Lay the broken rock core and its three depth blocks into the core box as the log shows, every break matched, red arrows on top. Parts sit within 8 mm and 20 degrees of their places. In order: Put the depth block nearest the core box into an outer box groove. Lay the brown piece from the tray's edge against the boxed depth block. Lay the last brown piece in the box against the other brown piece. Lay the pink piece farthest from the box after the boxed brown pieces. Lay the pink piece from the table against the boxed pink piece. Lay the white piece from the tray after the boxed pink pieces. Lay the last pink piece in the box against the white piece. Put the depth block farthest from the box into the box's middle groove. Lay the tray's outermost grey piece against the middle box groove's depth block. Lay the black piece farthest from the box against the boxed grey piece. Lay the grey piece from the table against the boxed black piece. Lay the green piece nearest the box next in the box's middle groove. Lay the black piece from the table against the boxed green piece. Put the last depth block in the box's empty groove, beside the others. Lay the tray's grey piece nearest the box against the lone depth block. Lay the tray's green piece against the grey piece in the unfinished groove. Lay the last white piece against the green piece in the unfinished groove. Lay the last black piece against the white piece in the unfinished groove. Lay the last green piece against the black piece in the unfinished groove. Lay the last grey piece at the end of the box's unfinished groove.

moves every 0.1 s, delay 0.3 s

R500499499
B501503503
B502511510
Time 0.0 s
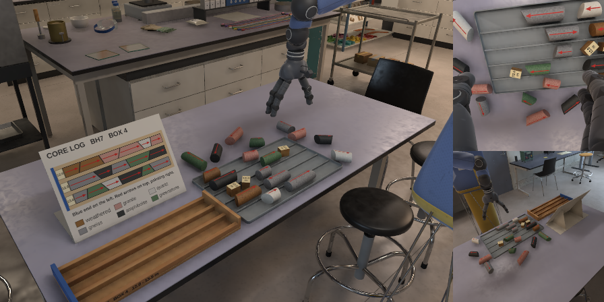C530 R561643582500600499414499448152t500408677i515590678m485590678e662518597

R498499497 B504522520
B505533530
B506543539
B507552547
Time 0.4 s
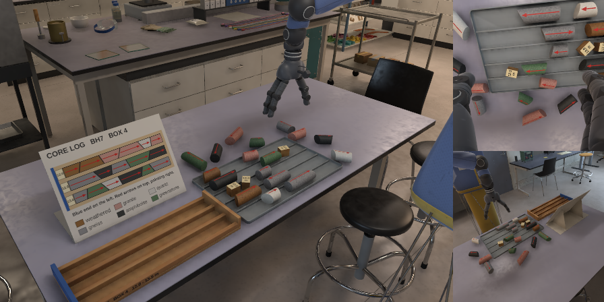C530 R556643579499600499415499447152t500408677i515590678m485590678e659518597

B509559554
B509565559
B509568562
B509570564
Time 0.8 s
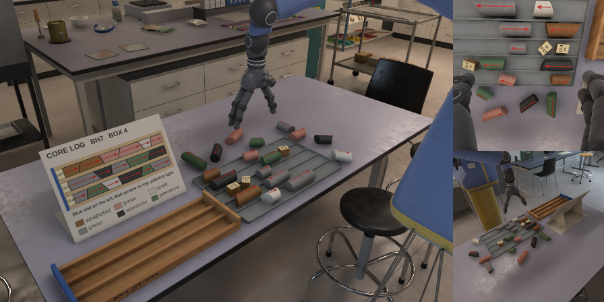C530 R520643556500600499422499437152t500408677i515590678m485590678e624518587

B509569562
B509566559
B508559554
B507551548
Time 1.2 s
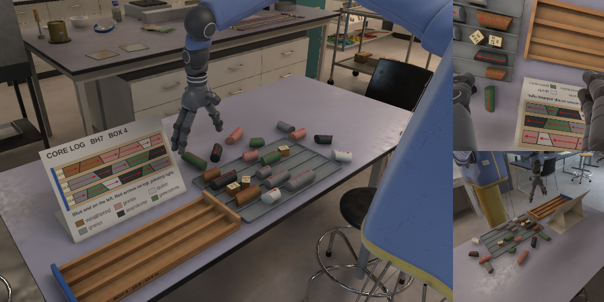C530 R474643515500600499435499424152t500408677i515590678m485590678e573518565

B506543540
B505533530
B504523521
B502511510
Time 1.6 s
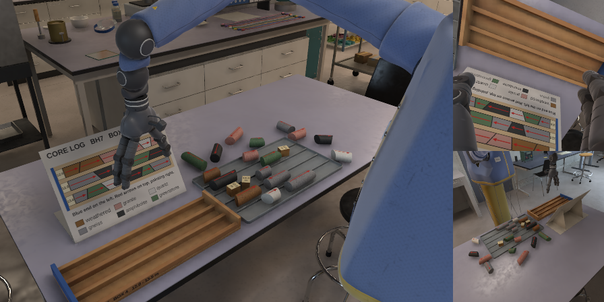C530 R442643474501600499447500415152t500408677i515590678m485590678e529518537

hold
hold
hold
hold
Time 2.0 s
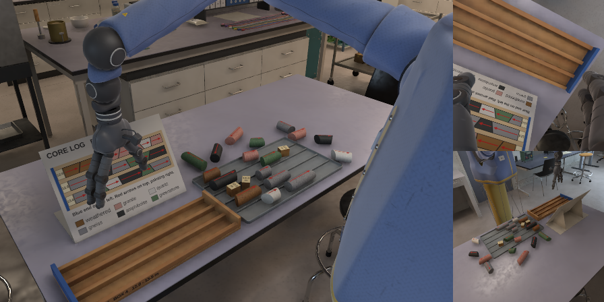C530 R432643459501600499451500413152t500408677i515590678m485590678e513518524

hold
hold
hold
hold
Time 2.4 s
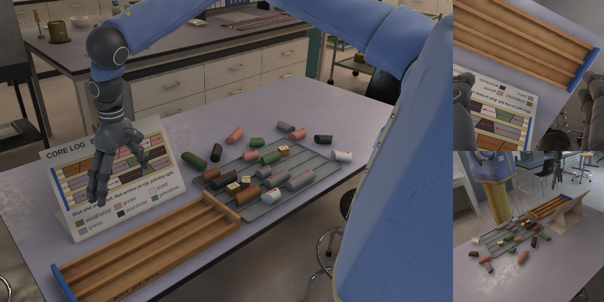C530 R432643460500600499451499413152t500408677i515590678m485590678e513518524

R507503507500503500500t500507500i500494500m500494500
R513508516500508500500t500512500i500488500m500488500
R523515528500516500500t500511500i500489500m500489500
R529520537500523500500t500509499i500490499m500490499e526518536
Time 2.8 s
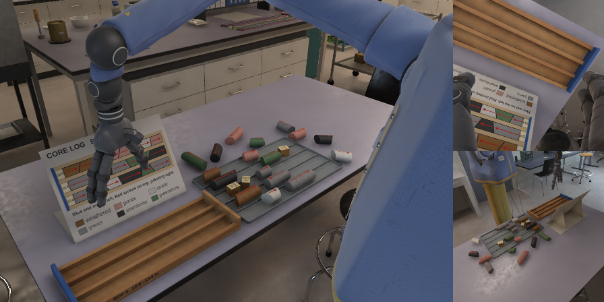C530 R433643460500600499451499413152t500408677i515590678m485590678e513518524

R534523543500527500500t500507500i500489500m500489500e532520540
R536524545500530500500t500506500i500489500m500489500e535522540
R536523544501531500500t500506500i500488500m500488500e536523538
R534522543501530500500t500507500i500489500m500489500e536523535
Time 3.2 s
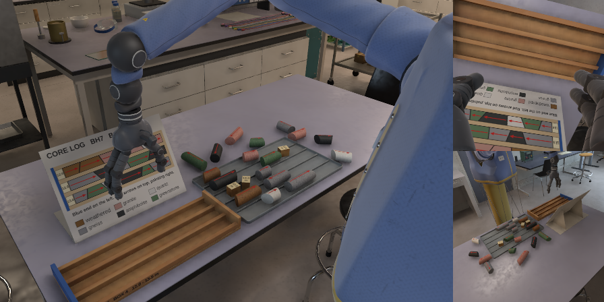C530 R442651474500600499430499428131t500422677i515576678m485576678e521523535

R534522542500530500500t500507500i500489500m500489500e538522533
R534523543500530500500t500508500i500488500m500488500e539522531
R533521542501530500500t500508500i500488500m500488500e538522528
R534521542501531500500t500509500i500488500m500488500e541521527
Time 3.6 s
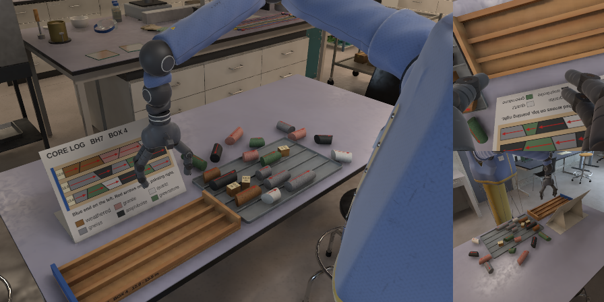C530 R457661493500600499406499465109t500430677i515562678m485562678e536532551

R532520541500531500500t500509500i500488500m500488500e542520525
R533521542500531500500t500509500i500488500m500488500e541520522
R532519541501530500500t500509500i500489500m500489500
R532518540501530500500t500509500i500495500m500495500
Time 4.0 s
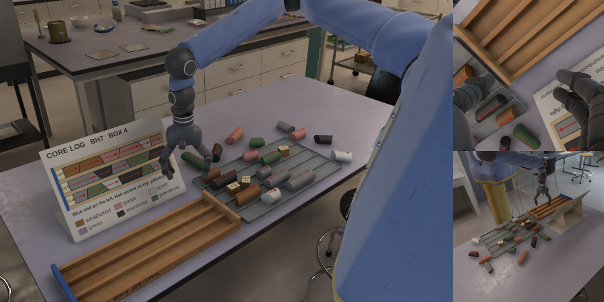C530 R471670511499600500400499510086t500440677i515548678m485548678e553540563

R531516539500530500500t500511500i500496500m500496500
R529515537500528500500t500512500e538514513
R524512530501522500500t500501500e529509509
R518510522501516500500t500507499i500493499m500493499e521509506
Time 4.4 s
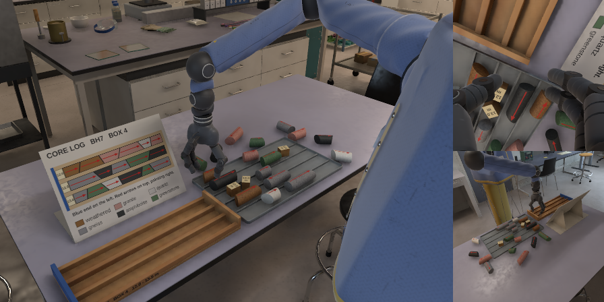C530 R484679529500600500414500552064t500451677i515537678m485537678e571548572

R510512512500510500500t500504500i500499500m500499500e511511503
R504514504500505500500t500508499i500496499m500496499
R501509500t500502500i500503500m500503500
Rt500501500
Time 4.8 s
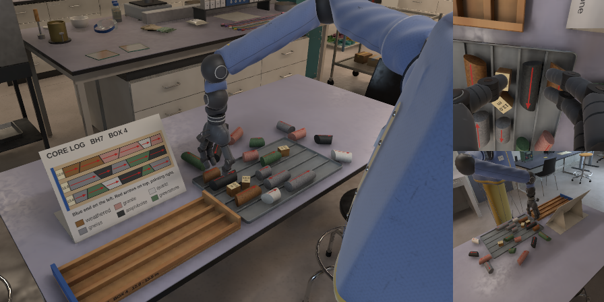C530 R493685541500600500433500575052t500459677i515533678m485533678e584552577

hold
hold
hold
hold
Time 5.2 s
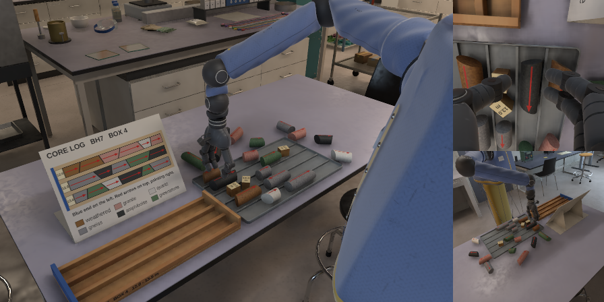C530 R494688542500600500436500576049t500463677i515534678m485534678e585555577

R500498497
hold
R500497497
hold
hold
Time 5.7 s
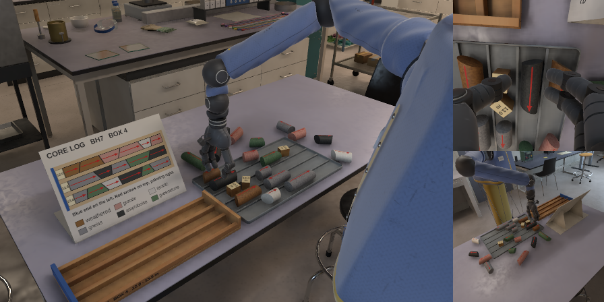C530 R494688541500600500435500576049t500463677i515535678m485535678e585555577

hold
R497500496t500505500i500496500m500496500
R493501492
R491502490t500505500i500495500m500495500
R491502490t500505500i500496500m500496500
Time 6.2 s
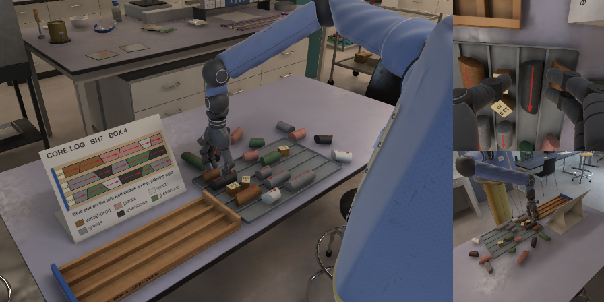C530 R493688541500600500435500576049t500463677i515535678m485535678e585554577

R491502491t500505500i500496500m500496500
R491501491t500505500i500496500m500496500
R491501490t500505500i500496500m500496500
R491502490t500505500i500496500m500496500e485502495
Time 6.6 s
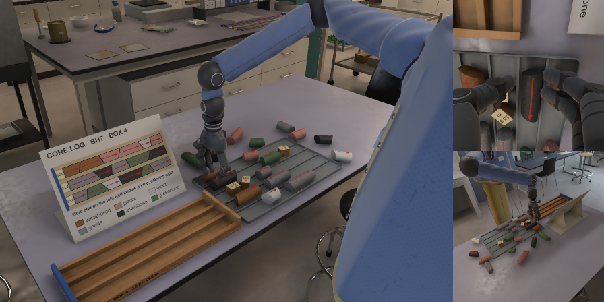C530 R490689537500600500435500576037t500470677i515530678m485530678e580556576

R492504491t500505500i500496500m500496500
R493506492t500505500i500496500m500496500
R496508494t500505500i500496500m500496500
R498509497t500505500i500496500m500496500
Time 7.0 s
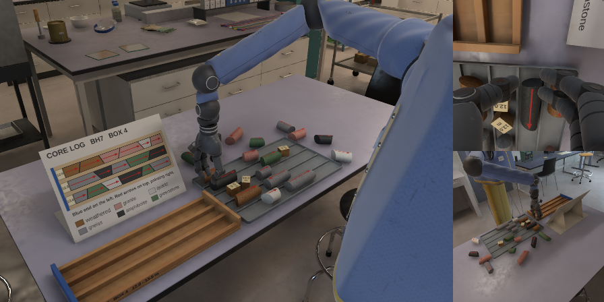C530 R486691534500600500435500576027t500476677i515525678m485525678e575556574

R499510498t500505500i500496500m500496500
R500511498501500499500t500505500i500496500m500496500
R500511498t500505500i500496500m500496500
R501510499500500500500t500505500i500496500m500496500
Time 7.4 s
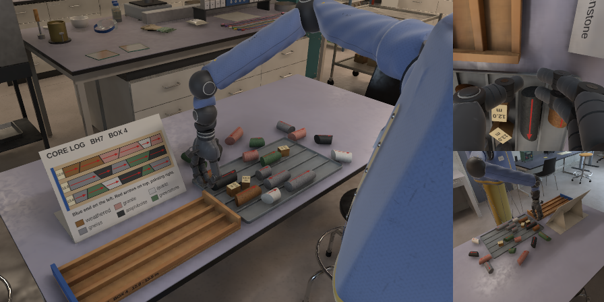C530 R484695532500600500435500576016t500482677i515521678m485521678e572558573

R506505504t500505500i500496500m500496500e507503503
R511500508t500505500i500496500m500496500e512499504
R515498512i500496500m500496500
R520499514i500496500m500495500
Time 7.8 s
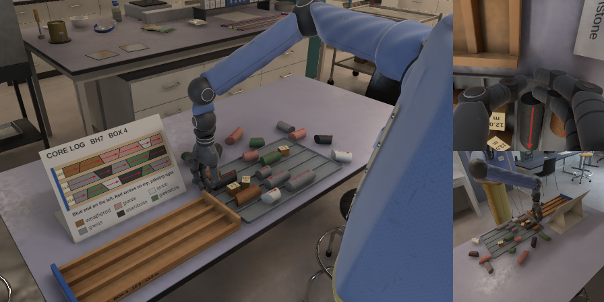C530 R484700532501600500435501576006t500488677i515516678m485516678e570561573

R521499516i500496500m500495500
R521499516i500496500m500495500
R520499515i500496500m500496500e525507507
R519499515t500506497i500496498m500496498
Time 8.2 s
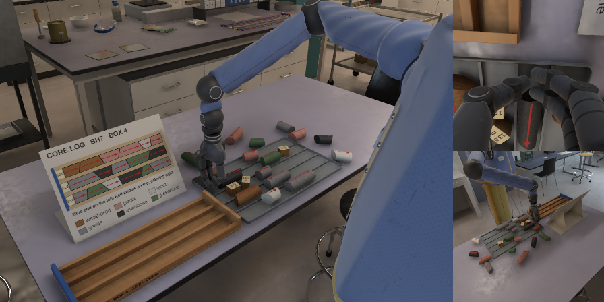C530 R491700538500600500435500576000t500492676i515512678m485512678e577561575

R517499512t500516492i500489495m500489495
R512498509t500524486i500482491m500482491e517508503
R505497503t500518490i500486494m500486493
R500496499t500511494i500491496m500491496
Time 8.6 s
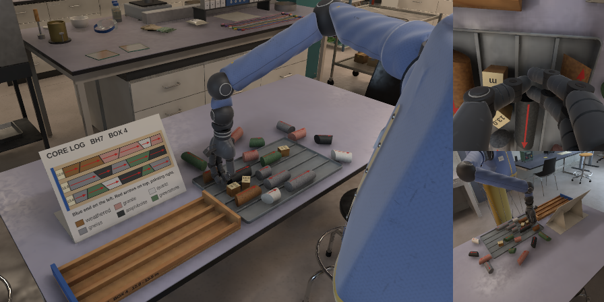C530 R499700545500600500435500576000t500494676i515508677m485507677e587562578

R497491496t500505497i500497498m500496498
R498488496t500499500i500502500m500501500
R499490497t500497501i500503501m500502501
hold
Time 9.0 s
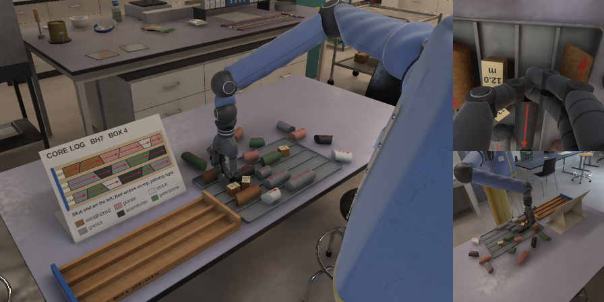C530 R501699547500600500435500576000t500497674i515506676m485506677e592564578

hold
hold
R500487499t500497500i500502500m500502500
R502475497t500488501i500511501m500511501
R506467490500501500500t500479501i500520501m500518501e510485502
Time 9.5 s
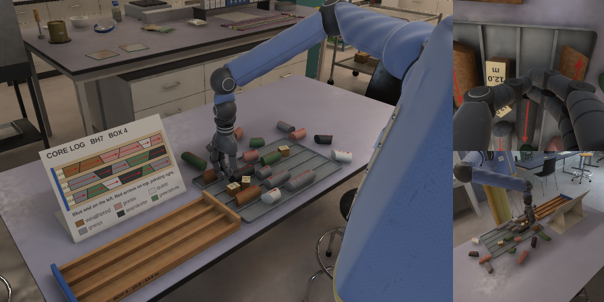C530 R500697546500600500435500576000t500494675i515509677m485508678e592563578

R512470482500502500500t500477501i500520500m500521500
R516486476500503500500i500514500m500515500
R518505474500503500500
R513516482t500497500
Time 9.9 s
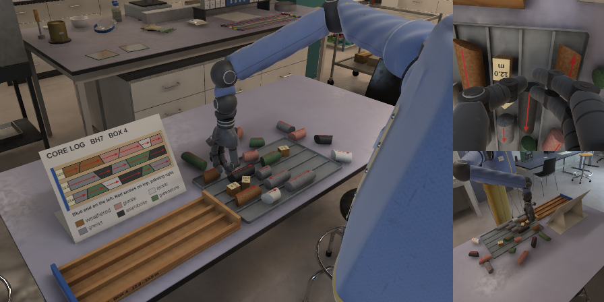C530 R501689544500600500436500577011t500484676i515518678m485516678e594559579

R506517491500501500500
R502511496
hold
hold
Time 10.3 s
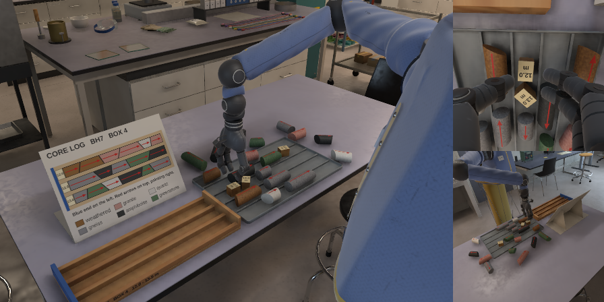C530 R507688536500600500438499579041t500468677i515531678m485531678e597560579

hold
R500505499e497502500
R499513499500501499500e493505499
R499517498e494510499
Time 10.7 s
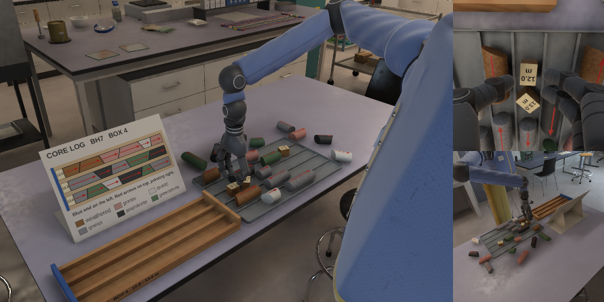C530 R508691535500600500439500579041t500467677i515531678m485531678e596561579

R499517498e495511499
R500514498e498507500
R501510498
R501504498
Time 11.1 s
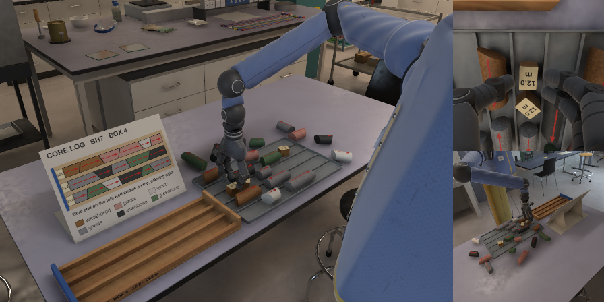C530 R507696535501600500440501580041t500467677i515531678m485531678e594563579

Rt500497501
R501500499
Rt500496501
Rt500502501i500496500m500495500
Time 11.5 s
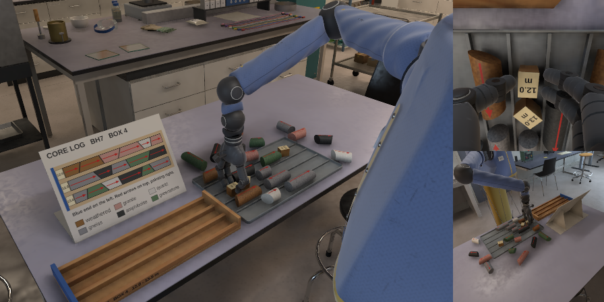C530 R507701535501600500440501580039t500469676i515531678m485531678e592565579

Rt500504500i500495500
Rm500495500
Rt500505500i500495500m500495500
Rt500505500i500495500m500495500
Ri500495500m500495500
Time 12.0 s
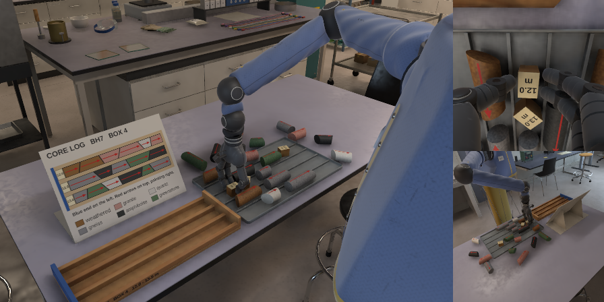C530 R507701535501600500440501580036t500470677i515529678m485528678e592565579

Rt500501500i500499500m500499500
Rt500511496i500492497m500491497
Rt500522491i500484494m500483494
Rt500530486i500478491m500477490
Rm500477491
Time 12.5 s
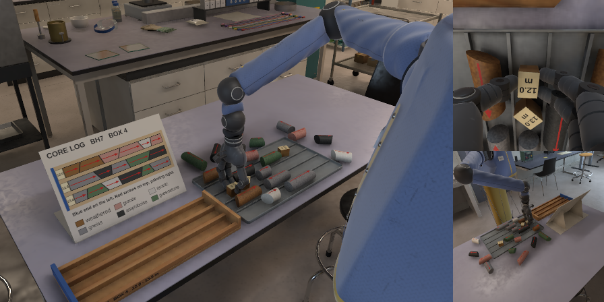C530 R507701535501600500440500580027t500474677i515524678m485524679e593565579

Ri500478491
R500497498m500477491
R500489498
R500480498
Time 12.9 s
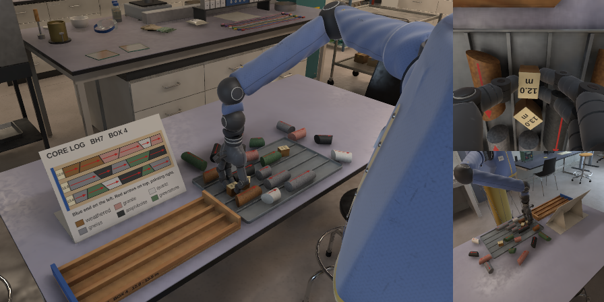C530 R507701535501600500440500580024t500477676i515523677m485523678e593565579

R497469497500498500500
R493462493500496500500
R483466484500490500500e485484497
R474476476500485500500e470486494
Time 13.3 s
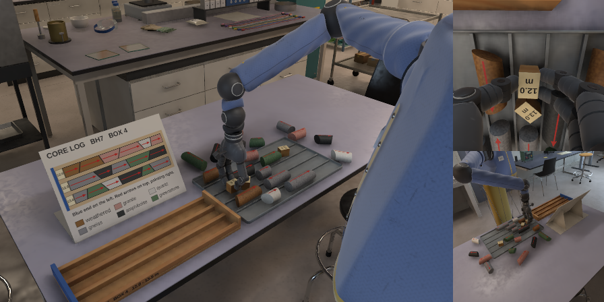C530 R507696535500600500439500580024t500477676i515523677m485523678e593564579

R467485471500481499500e459490491
R466492470500480499500e455495488
R467498469500481499500e456499487
R466497469500481500500e459498487
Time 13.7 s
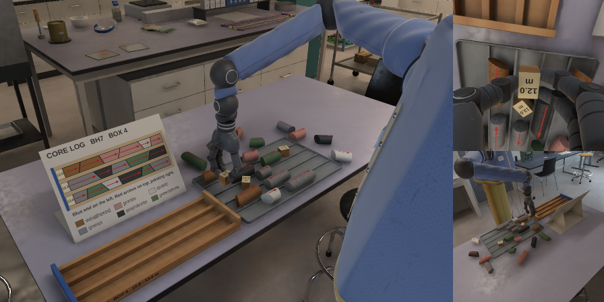C530 R499684528500600500427500568024t500477676i515523677m485523678e588557578

R466498468500481501500e458500484
R465498468500481501500e459499483
R464498467500481500500e456499480
R463498467500480500500e455500477
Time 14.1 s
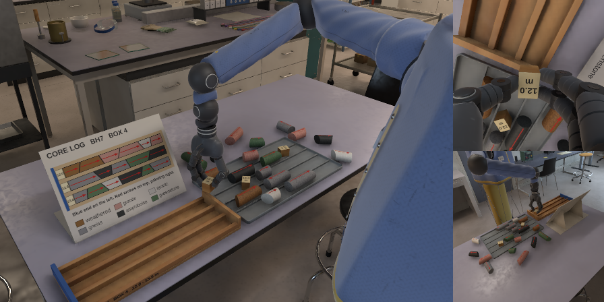C530 R485683515501600500411501545024t500477676i515523677m485523678e569555572

R462498467500481501500e459500477
R462500465500481501500e458501475
R462498465500481501500e459500473
R460497464500481501500e459499471
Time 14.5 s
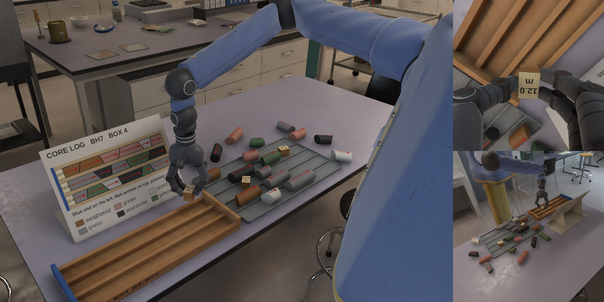C530 R469683502501600500402501518024t500477676i515523677m485523678e550554563

R460500463500481500500e457502466
R458497463500481500500e458499464
R458499462500482501500e461501464
R458498462500483501500e462501462
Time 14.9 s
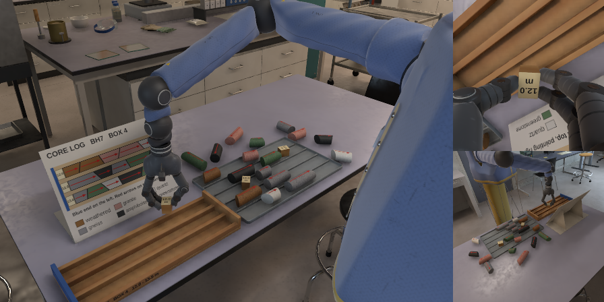C530 R452683487500600500400500491024t500477676i515523677m485523678e531553552

R458498463500485501500e464502461
R458498462500486501500e464501457
R458499462500486501500
R458499462500486501500
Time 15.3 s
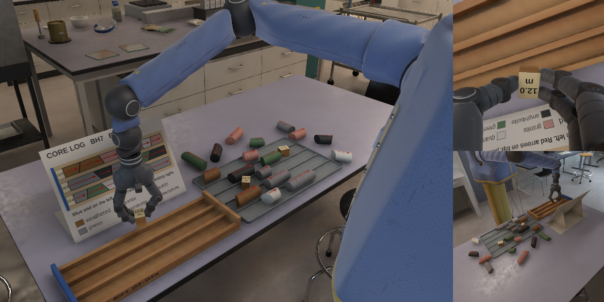C530 R435683472501600500406501465024t500477676i515523677m485523678e514552536

R457499462500487501500
R458500463501488501500e470506450
R463503466501490501500e473505450
R468506471500492501500
